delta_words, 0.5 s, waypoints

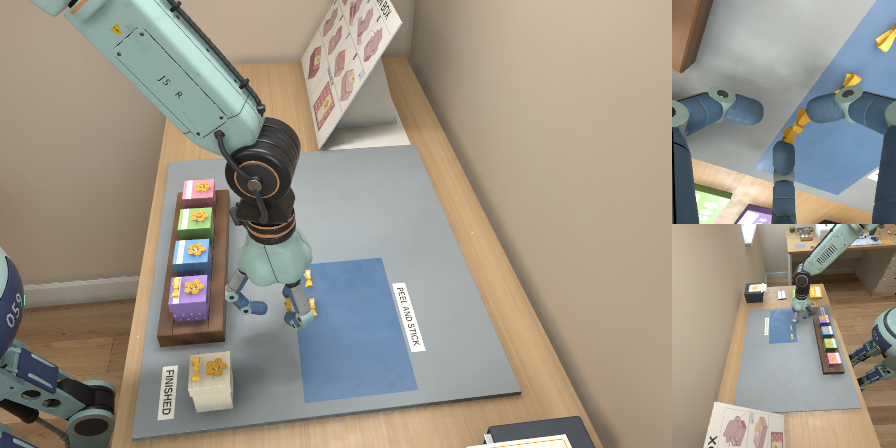R -72 621 527, 2 100 -1, 99 -2 13, 36, tips 0 -25 132, 24 13 132, -22 13 132. Base. Camera 673, 1 66 75, 100 -1 0

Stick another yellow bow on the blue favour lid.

R left 138 up 76 away 77 cw 1 close 1t500500501i499500499m501500499 B500500500
